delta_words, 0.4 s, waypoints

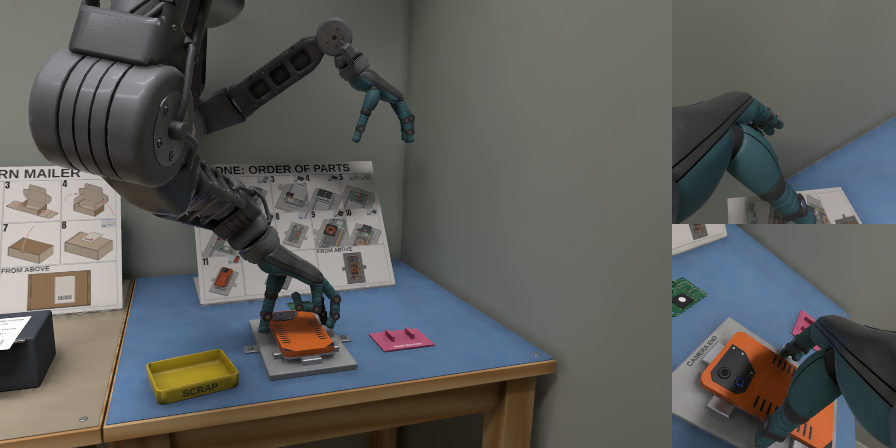R -61 328 812, 0 100 0, 96 0 30, 92, tips 15 -7 124, 23 97 127, 6 101 125, -10 40 66. L 99 39 1106, 0 100 0, -95 0 -30, 96, tips 15 12 123, 21 -106 124, 4 -106 125, -13 -107 122. Base. Camera 368, 0 20 98, 100 -1 0

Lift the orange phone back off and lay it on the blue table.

R down 8 tipaway 0 open 1t500500500i500504499m500500500r500500499 L right 0 B500500500
